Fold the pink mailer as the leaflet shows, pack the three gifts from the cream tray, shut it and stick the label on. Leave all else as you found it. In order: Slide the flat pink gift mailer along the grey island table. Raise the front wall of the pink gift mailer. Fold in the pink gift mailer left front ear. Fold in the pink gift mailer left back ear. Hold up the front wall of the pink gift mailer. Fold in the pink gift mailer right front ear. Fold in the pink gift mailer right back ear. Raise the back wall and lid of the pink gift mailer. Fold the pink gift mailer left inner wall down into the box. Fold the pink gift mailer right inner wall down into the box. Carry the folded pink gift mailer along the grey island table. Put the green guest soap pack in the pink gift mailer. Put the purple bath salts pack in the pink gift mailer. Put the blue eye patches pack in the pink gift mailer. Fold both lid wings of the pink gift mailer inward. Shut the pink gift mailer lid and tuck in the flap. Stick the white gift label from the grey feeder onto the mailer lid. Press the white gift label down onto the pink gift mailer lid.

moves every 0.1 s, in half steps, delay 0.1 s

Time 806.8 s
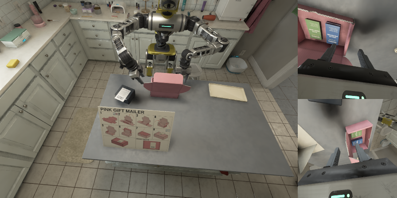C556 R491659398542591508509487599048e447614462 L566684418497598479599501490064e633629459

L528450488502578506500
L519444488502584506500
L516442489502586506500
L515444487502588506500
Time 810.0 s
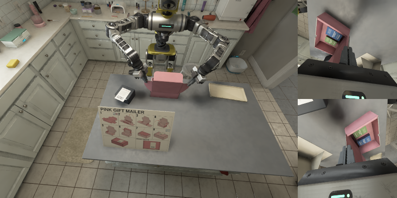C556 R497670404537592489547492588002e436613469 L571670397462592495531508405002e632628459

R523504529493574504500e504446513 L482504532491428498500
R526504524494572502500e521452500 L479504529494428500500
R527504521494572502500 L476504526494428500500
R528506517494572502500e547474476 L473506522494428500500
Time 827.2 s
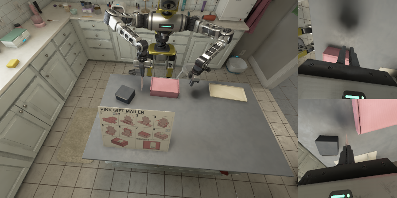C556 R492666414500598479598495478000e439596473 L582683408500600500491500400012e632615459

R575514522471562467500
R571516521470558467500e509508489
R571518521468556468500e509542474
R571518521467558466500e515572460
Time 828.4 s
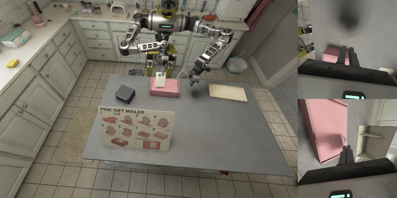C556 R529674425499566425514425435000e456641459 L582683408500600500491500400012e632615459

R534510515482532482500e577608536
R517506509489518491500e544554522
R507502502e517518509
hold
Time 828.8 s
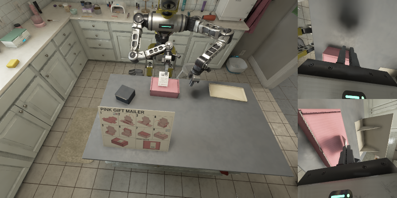C556 R535676428490558419493418443000e471665466 L582683408500600500491500400012e632615459

hold
R499502498498500501500
R500510492488500501500e497512509
R499518488476500503500e494526521 L492500500
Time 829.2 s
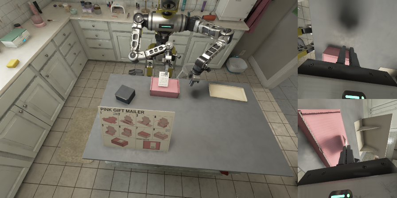C556 R535676427490556418493417444000e472665466 L582683408500600500491500400012e632615459

R498522486470500505500e491534528 L449504498
R499524488472500504500e493536531 L405508497500502500500
R498526494482500501500e493530527 L382510497
R501528502e496524522 L380510498500502500500
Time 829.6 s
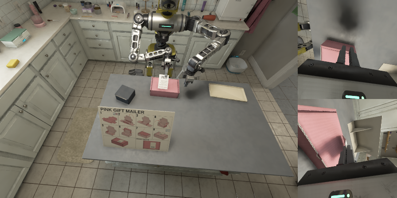C556 R535681425489539408495408462000e471672472 L569684408500600500490500401012e625615455

R501534510e497528526 L385512498500502500500
R502540514e499532532 L387514500500502500500
R501534512e500526529 L393520504498502501500
R500524506e500518521 L402526508
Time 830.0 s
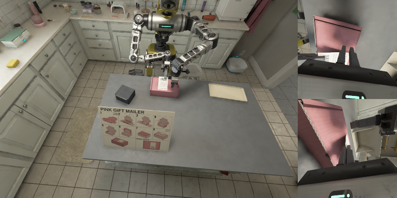C556 R535689427489537408495407463000e470678477 L543687408501600501488501401012e604617448

R501520504e499514517 L427530507
R501520504e500512515 L454532505
Re498508509 L478534502
L494532500
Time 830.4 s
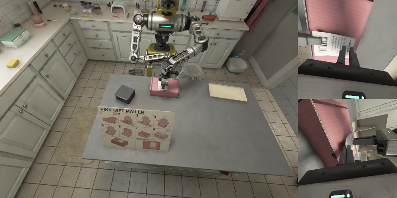C556 R535693428489537408495407463000e470681482 L529694409500600500488500401012e589622447

R500500500 L500518500
R500500500500500500512
R500498500 L502502499
R501494502e503508510 L502492506
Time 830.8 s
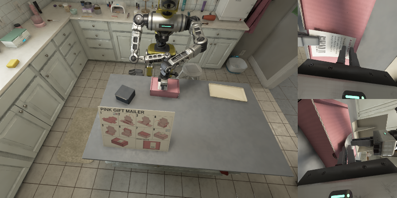C556 R535693427489537408495407463012e470682482 L529696409500600499488499401012e588623447

R501494504e503512516 L505488526
R502496508e503512518 L507492544
R502498506e503512516 L506510534
R500500506e503512516 L501524512
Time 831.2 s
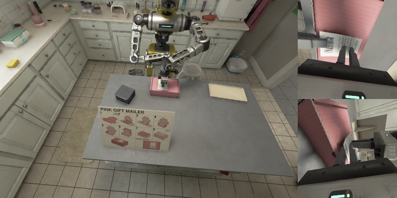C556 R536692429489537408495407463012e471684485 L530695415500600499488499401012e592621447

R499502504e503512516 L500520500
R501502504e505512515
R501502504e505512515 L500504500
R502500506e505512517 L499492504
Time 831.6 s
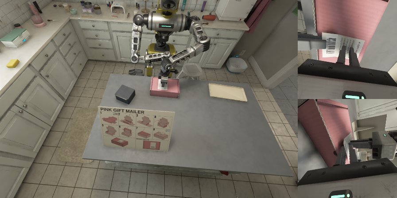C556 R536692430489537408495407463012e472686488 L530696416500600499488499401012e592622447

Re505510515 L503488524
R499498504e503508516 L506492542
R501498504e503508516 L505512532
R501500504e505510517 L501526510
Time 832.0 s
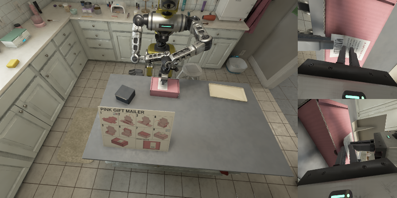C556 R536692431489537408495407463012e473689491 L531695421500600499488499401012e595620447

R500496515e507514525 L500522500
R500492529500500500500e509520539 L500514500
R492494550e504528562 L501502498
R483500563e493528575 L502490501
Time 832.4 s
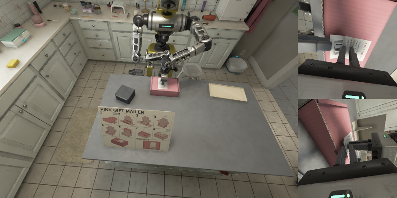C556 R536691435489537408495407463012e474691497 L531696422500600500488500401011e595620447

R483504541e491516553 L506486527
L506492550
L505512538
L501528512
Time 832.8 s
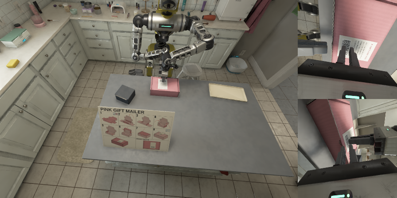C556 R533692442489537408495407463012e473695508 L532695429500600499488499401012e598618447

L500524500
hold
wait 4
R499502496
hold
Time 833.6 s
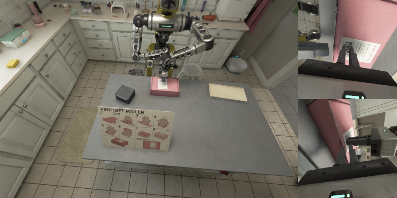C556 R533692442489537408495407463012e473695508 L532696429500600499488499401011e598620447

hold
hold
R494494500504500499508 L500500500e498492501
R485484498508500500528e502504514 L500484500
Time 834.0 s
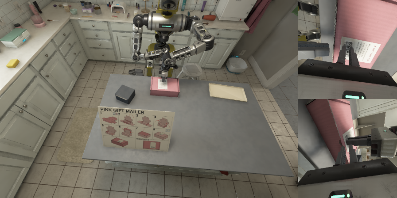C556 R533692442489537408495407463012e473695508 L532696430500600499488499401012e598620447

R462472492514500498500e500506527 L499464498
R442466488516500497520e489502520 L503450497502500499540
R434466480516500499500 L519448492500496500540
R436466473516500499500 L540450488500490500531
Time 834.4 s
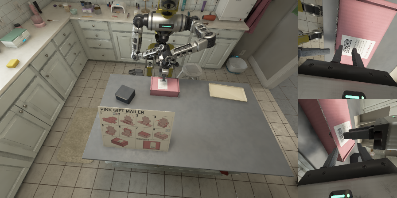C556 R523686440490547412494412453060e472696511 L532688429500600500489500401044e599615447

R443468471514500498500 L569454486500486500500
R449470467512500499500e484488467 L585456485500482500500
R448472465512500499500e485486463 L594458485502480499500
R448472465512500499500e487484464 L594458485502480499500
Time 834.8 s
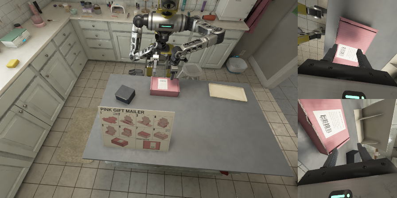C556 R511679433491556418494417444060e468694506 L548678426500600499500499400060e612610451

R451472467512502499500e490484465 L595458484500480500500
R451472467512502499500e491482463 L595458484500480500500
R450474465512500499500e489482462 L594458485502480499500
R453474468510500499500 L587460485502480499500
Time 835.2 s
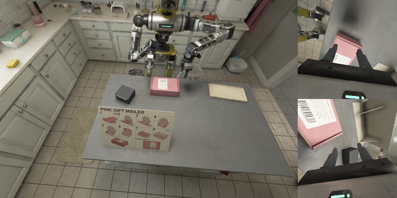C556 R500672425491564424492423437060e466691498 L569669423499600500515500401060e629606459

R472484481506500500500 L553476491499488498500
R490494493 L518492497
R498500499
hold
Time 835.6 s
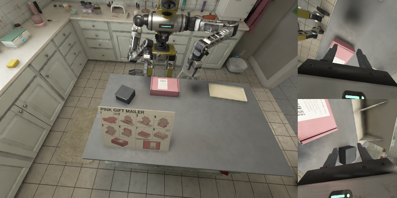C556 R495670422491567426492426433060e464688493 L578664421500600500523500403060e636605464

hold
hold
hold
R502500501
hold
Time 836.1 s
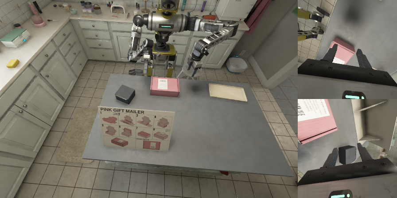C556 R495670422491567426492426434060e464688493 L578665421500600500523500403060e636605464

hold
hold
hold
hold
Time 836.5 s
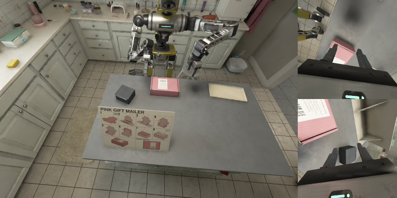C556 R495670422491567426492426434060e465688493 L578665421500600500523500403060e636605464

hold
hold
hold
hold
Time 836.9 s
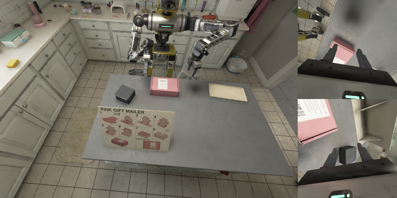C556 R495670422491567426492426434060e465688493 L578665421500600500523500403060e636605464

done
